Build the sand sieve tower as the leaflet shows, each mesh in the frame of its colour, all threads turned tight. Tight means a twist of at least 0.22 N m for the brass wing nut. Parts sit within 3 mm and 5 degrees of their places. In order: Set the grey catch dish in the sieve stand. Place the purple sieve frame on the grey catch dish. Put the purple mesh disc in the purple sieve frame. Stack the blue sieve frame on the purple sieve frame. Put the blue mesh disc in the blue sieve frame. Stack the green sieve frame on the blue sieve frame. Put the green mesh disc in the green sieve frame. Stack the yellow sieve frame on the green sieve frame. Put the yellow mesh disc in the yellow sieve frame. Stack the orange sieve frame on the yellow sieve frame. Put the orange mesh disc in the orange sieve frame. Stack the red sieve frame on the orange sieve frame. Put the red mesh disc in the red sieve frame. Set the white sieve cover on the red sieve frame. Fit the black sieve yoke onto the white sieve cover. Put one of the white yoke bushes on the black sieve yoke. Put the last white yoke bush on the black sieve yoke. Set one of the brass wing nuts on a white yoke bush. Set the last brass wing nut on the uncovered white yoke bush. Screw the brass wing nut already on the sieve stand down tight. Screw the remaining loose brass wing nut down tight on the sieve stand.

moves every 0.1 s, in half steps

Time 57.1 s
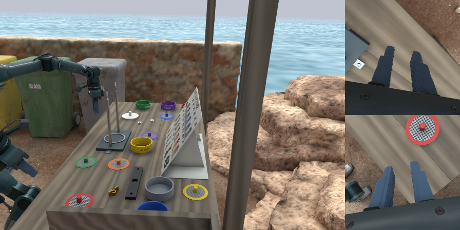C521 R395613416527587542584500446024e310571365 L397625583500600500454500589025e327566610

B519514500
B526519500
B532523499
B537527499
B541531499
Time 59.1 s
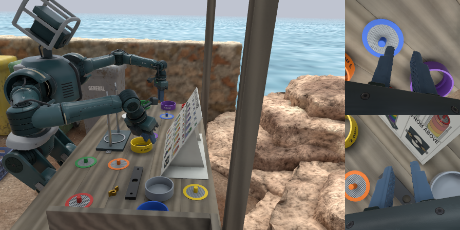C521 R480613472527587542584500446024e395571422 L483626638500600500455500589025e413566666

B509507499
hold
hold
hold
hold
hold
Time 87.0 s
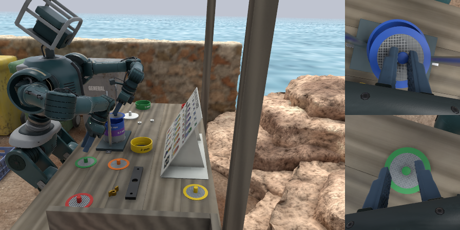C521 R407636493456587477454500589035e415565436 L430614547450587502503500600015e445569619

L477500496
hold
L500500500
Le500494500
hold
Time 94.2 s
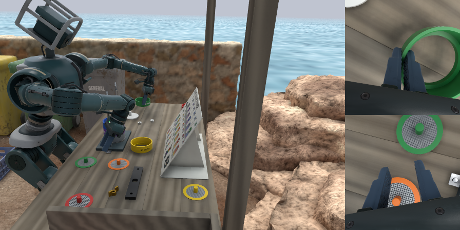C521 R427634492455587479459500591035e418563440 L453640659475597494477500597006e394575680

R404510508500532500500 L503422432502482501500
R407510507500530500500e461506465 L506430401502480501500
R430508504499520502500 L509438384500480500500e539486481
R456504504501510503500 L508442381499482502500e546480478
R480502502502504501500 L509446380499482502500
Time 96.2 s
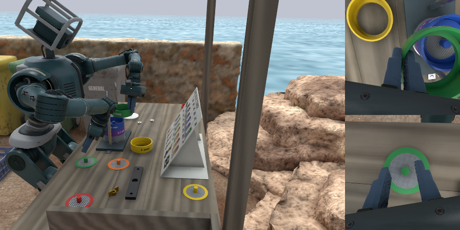C521 R407636494451587489479500598035e410565432 L448611543491597476407500536006e441559630

L428514485499486502500
L455508494
L479502497
L493500500500498500500
hold
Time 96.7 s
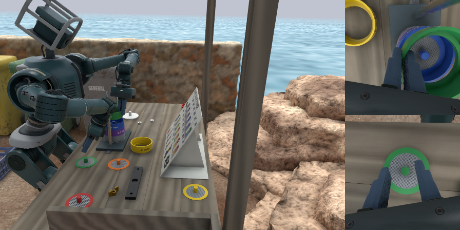C521 R407636494451587489479500598035e410565432 L439613541492597476405500531006e441559629

hold
R498520499 L503510499
R497542498 L503520499
R497554498 L503524499
R498552499 L500524500e502504497
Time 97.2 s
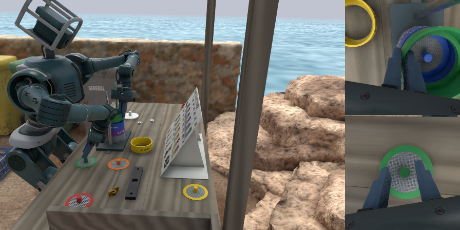C521 R406643493451586489479500598035e411569432 L440616541492597476405500531006e441560629

R500540500 L500520500
R500526500 L500514500
hold
L500502500
R500500500
R500500500500500500465 L500502500502500501515
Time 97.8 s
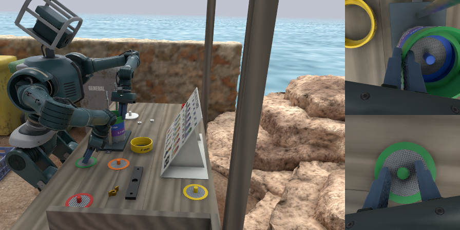C521 R406649493451587489479500598035e412572433 L440619541492597475405500531006e441561629

hold
hold
hold
hold
hold
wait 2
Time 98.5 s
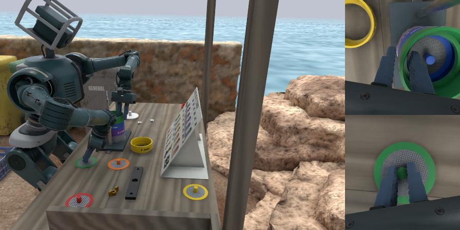C521 R406649493451587489479500598015e412572433 L440619541492597476405500531021e442561629

R500484500 L500486500
R499464502 L502468501500498500500
R496430507500504500500 L514448504500484500500
R491402511500508500500e482452491 L528438512500466500500
R483382525500510500500e486442496 L549448539500454500500
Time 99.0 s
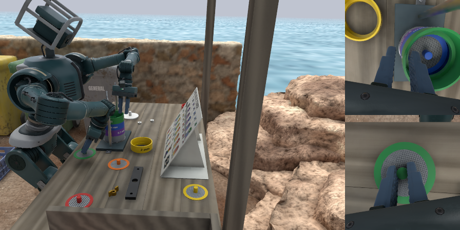C521 R405636494451587491481500598015e409566431 L443610542495597475402500519021e440556630

R477374538499510502500e498440511 L565468567500456500504
R479374550499512502500e508440521 L559500596500482500500
R483376560499512502500e515434530 L539526614500510500500
R490378571499512502500e525430548 L511550621500528500500
R501386580499510502500e531430561 L490562618500534500500
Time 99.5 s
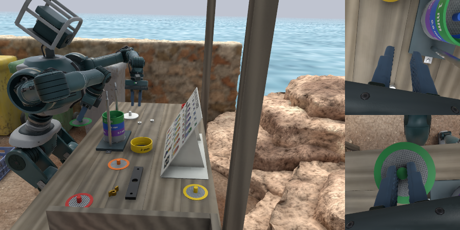C521 R401603508451587495492501600015e411549438 L454611567497597474401500510025e430560651

R516400594502510501500e538434577 L472572609500530500500
R532414603502510501500e542442589 L463576601500524500500
R550440611502510501500e549458602 L458574589500518500500
R565472614502510501500e551478605 L460566579500510500500
R575518601502510501500e552506596 L470548554501504498500
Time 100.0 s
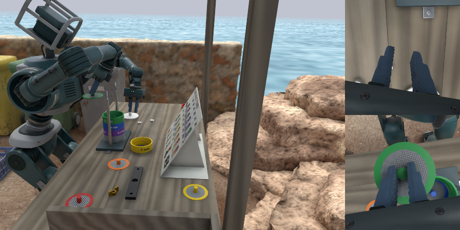C521 R411584534450587499500500600015e423536461 L445630592492596475405500530025e412570671

R580560581500508500500e549528581 L479530534
R570590547500506500500e540544550 L490514513502502501500
R553598520501504498500e531550523
R534580502e519540504 L500500500
R518552497501502498500
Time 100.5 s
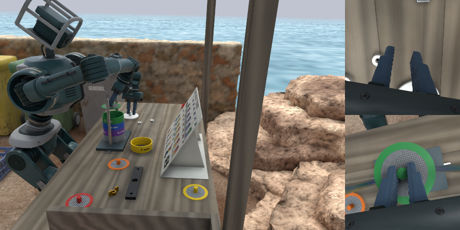C521 R426604546450586502504500600015e432546473 L442634596492597476405500531025e408572673

R507526497
hold
hold
hold
R503510499
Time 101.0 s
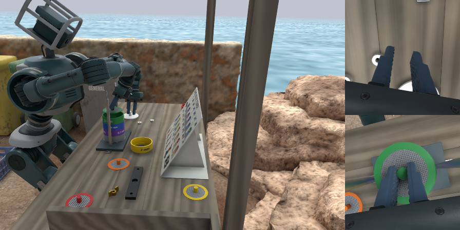C521 R427607545450587502505500600015e433547473 L442634596492597476405500531025e408572673

R503522499
R501528498
R500528500
R500536500
R500542500
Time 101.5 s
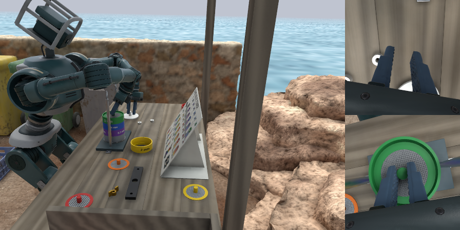C521 R427615545450587502505500600015e434551473 L442634596492597476405500531025e408572673

R500534500
R502520501500500500514e502504504
hold
hold
hold
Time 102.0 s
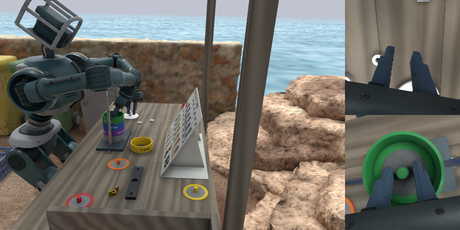C521 R427619545450587502505500600029e435553474 L442634596492597476405500531025e408572673

hold
hold
R500484500 L509502489
R501468498500502500500 L522504476500498500500
R516448484500514500500 L542504453500494500500
R536438468501528503500 L561506434500492500500
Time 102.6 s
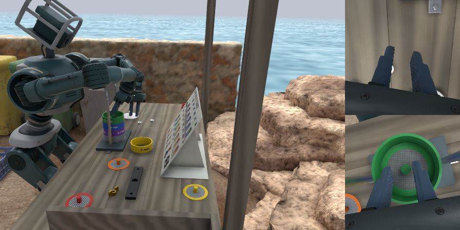C521 R430611543450587505512500599029e433550471 L448634590492597476404500528025e414572669

R557444448502546504500e467478431 L577508415500490500500
R571460433501560505507 L584508406498488499500
R579472424501568505500 L586504400498486499500e579500403
R579480419502570504500 L583504396501484498500e572500396
R575488417504572505500 L577502392501484498500e561500390
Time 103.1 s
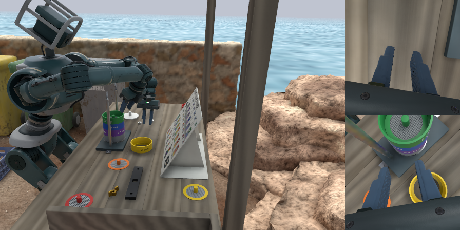C521 R448602525458584534563500578036e423548452 L470636564495597475401499517025e435572646

R574494416504572505500 L570502388498484499500
R572502415503572502500 L555498381498486499500
R570508414503574502500 L535500379499488497500
R567516412504574500500e446512446 L512500383499490497500
R566522409504572500500 L495502396499492497500
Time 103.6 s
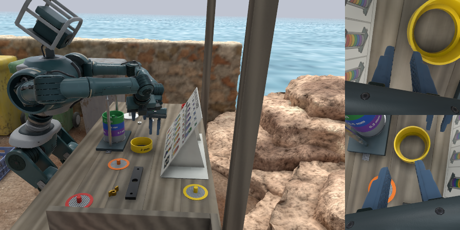C521 R465604504484582555596500528036e410552435 L479636537498597474400500507025e445574616

R565526408504572500500 L488500427
R563532407504572500500 L489500456500498500500
R565538408505572499500 L493500480
R569542408504572498500
R572544408504572498500e482510487
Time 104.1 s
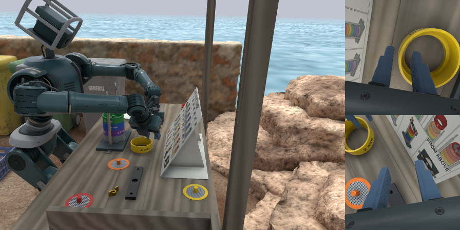C521 R484614477526579556590500457036e399558426 L477636525499597474400500505025e446574607

R574548412504570498500
R582550414504568498500
R589554418502566497500e526522511
R596554425502564497500
R601552432502560497500
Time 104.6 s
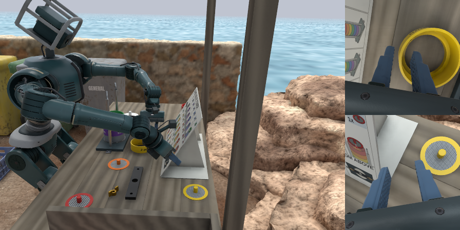C521 R507627455555576533550501414036e403562427 L477636525499597474400500505025e446574607

R602548442501554498500
R595542454499546497500
R571530471499532497500
R546518486499518497500
R524508496498508499500
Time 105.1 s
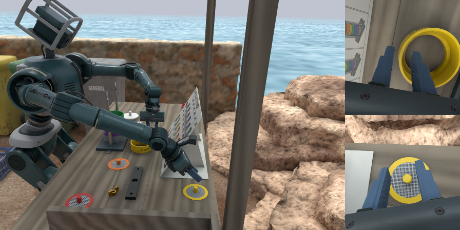C521 R525635446564575515522501402036e418568439 L477636525499597474400500505025e446574607

hold
R501502503500500500500
R500500500
hold
L500502500
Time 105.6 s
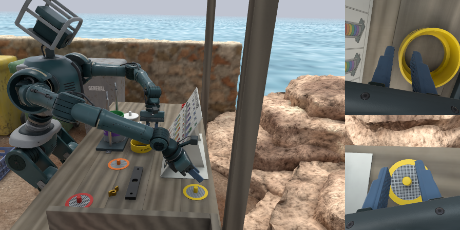C521 R525635446564575515522500402036e419569440 L477636525499597474400500505025e446574607

L499516502
L500532504
L500540504
L500538500
L501530498
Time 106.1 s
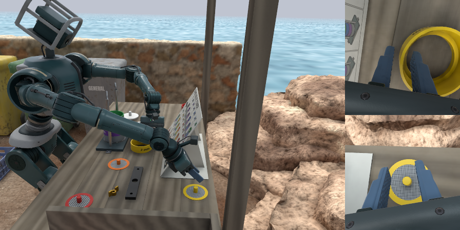C521 R525635446564575515522500402036e419569440 L477644526499597474400500505025e446578607

L500522500
hold
hold
hold
L500500500498500499475
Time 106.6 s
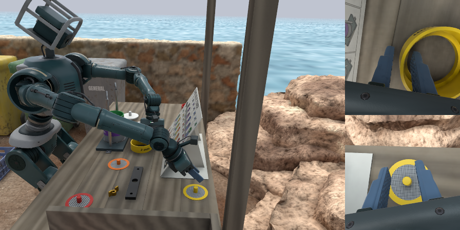C521 R525635446564575515522500402036e419569440 L477646526499597474400500505025e445580606

hold
L500500500500500500500
L500500500
hold
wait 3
L500486500
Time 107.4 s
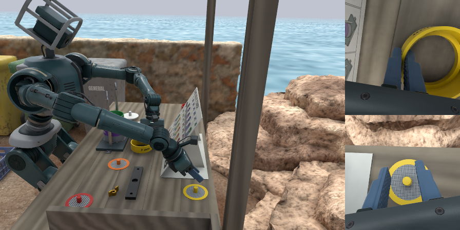C521 R525635446564575515522500402036e419569440 L477646526499596474400500505006e445580607

L500466500
L501432503500502500500
L500404507500504500500
L496382519500510500500
L486376531502518501500e495434532
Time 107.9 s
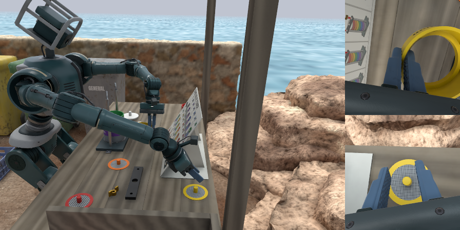C521 R525635446564575515522500402036e419569440 L477624529498597474400501510006e446570610

L462382540502524501500e491438546
L438396542500524500500e488442551
L408424540499520502500
L387452537501516503500
L380478528501512503500
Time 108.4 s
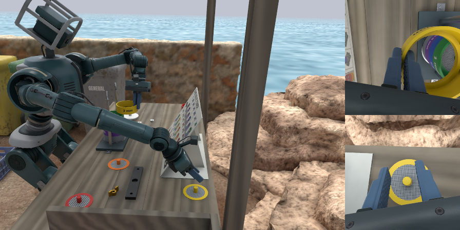C521 R525635446564575515522500402036e419569440 L455603539494597475404501528006e442557624

L391498518501508503500
L419508510
L448508506502502501500
L476504502
hold
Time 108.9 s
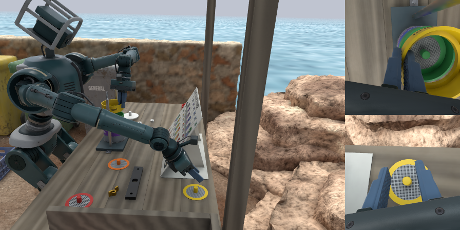C521 R525635446564575515522500402036e419568440 L440604541493597476405501530006e440556629

L498502499499500502500
hold
R499504502 L500502500
R495522501 L500512500
R491544499500502500500 L500524500
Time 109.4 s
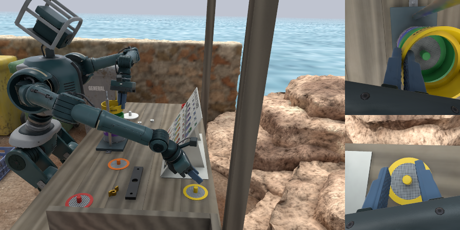C521 R525637446564575515522500402036e419569440 L440605541492597475405500530006e441556629

R492554498 L500530500
R496552500 L500526500
R499540502 L500520500
R500526500 L500514500
R500512500
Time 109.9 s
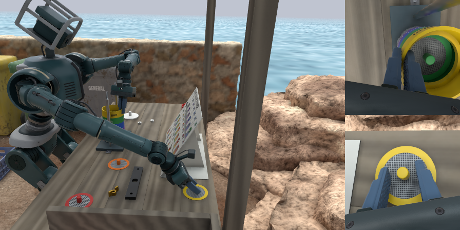C521 R524649446564575514521500402036e420576441 L440611541492597475405500530006e441559629

L499504502
hold
R500500500499500502464 L500504500502500501515
hold
hold
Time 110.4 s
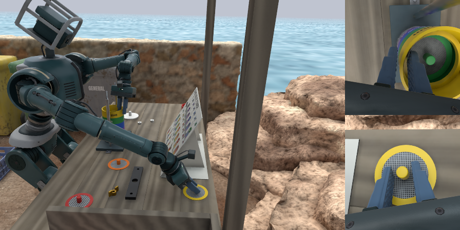C521 R524649446564576514521500402022e420576441 L440612541492597476405500530020e441560629

hold
hold
hold
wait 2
R502484501 L500486500
R500464500500498500500 L502470501500498500500
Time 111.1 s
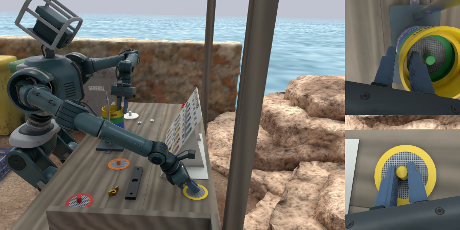C521 R524648446564576514521500402015e420575441 L440611541492597476405500530021e441559629

R492438502499484497500 L509450508500486500500
R481422505501468498500 L521442520500470500500e483460520
R460408509500452500500 L548452540501454498500
R435400515500440500500e449468457 L574476563501444498504
R419396519500438500500 L591502578502444501500
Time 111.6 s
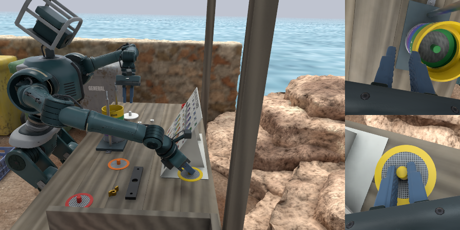C521 R516628448557575533550499414015e411568433 L449599549500597475400500500021e437552637

R413398525500442500500 L596522581502450501500
R409402532500444500500 L596538581500458500500
R406402537500444500500 L595546578501462498500
R406404544499442502500 L594552577501466498500
R409408550499440502500 L592556576501470498500
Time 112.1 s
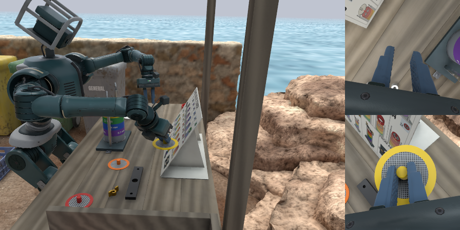C521 R495604455537575554583499445015e398561425 L472607568509597476406500465025e432559648

R413414560499440502500 L591560578500474500500
R417418569499438502500e500470507 L589560577500476500500
R424426580499436502500e517466518 L589560577499476497500
R431432592501434503500e531468526 L589558577499478497500
R441444602501432503500e546470537 L588558579501480498500
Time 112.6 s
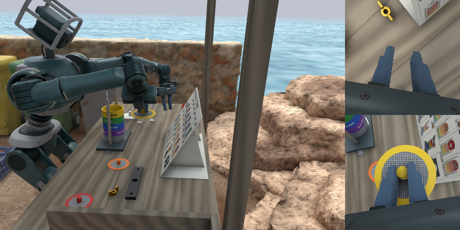C521 R472581475499576565600499503015e400554427 L497624590514597478418499443025e432568650

R450454610499432502500e557470548 L585556579501482498500
R457466614499432502500e561472558 L579550575501486498500
R462476615500434500500 L569538567499490497500
R463488616502434501500 L551524547499494497500
R464498614501436503500 L532516528501496498500
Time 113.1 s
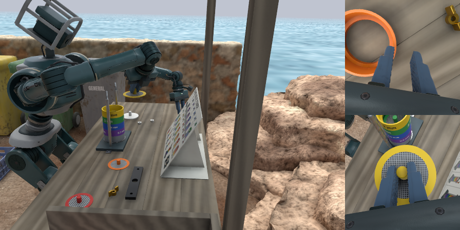C521 R461572504462576552580499560015e416547443 L516635609517597480425500433025e436575644

R463510613499436502500e563490589 L514506511
R457520610500438500500e557490592
R449536605500440500500
R441550598500442500500
R432564583500448500500
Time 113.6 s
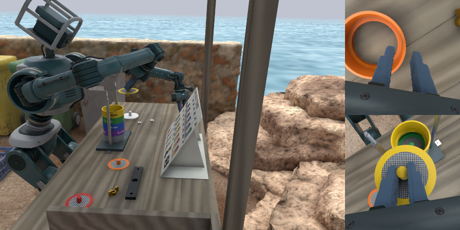C521 R448579532439576523535500594015e430547466 L518636610518597481426500433025e437575643

R424572569500456500500
R421576550500466500500e516524528
R424572534500474500500e510518518
R442554519502484501500
R464534509502492501500
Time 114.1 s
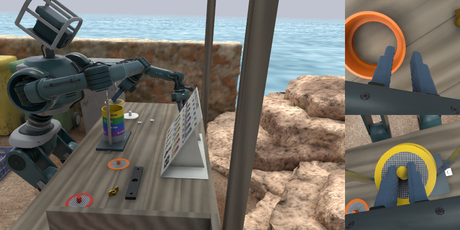C521 R429597545435576504506500600015e435553474 L518636610518597481426500433025e437575643

R484516504
hold
hold
hold
R503506499
R503516499 L500502500
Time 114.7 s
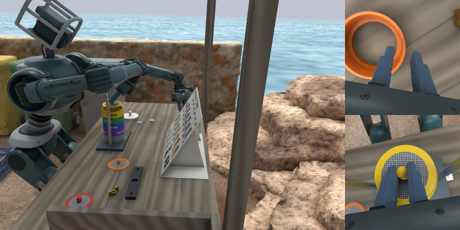C521 R427600545435576503505500600015e435554473 L518636610518597481426501433025e437575643

R502524501 L498516499499498502500
R502528501 L497530498
R502536501 L497538498
R500542500 L498536499
R500534500 L500528500
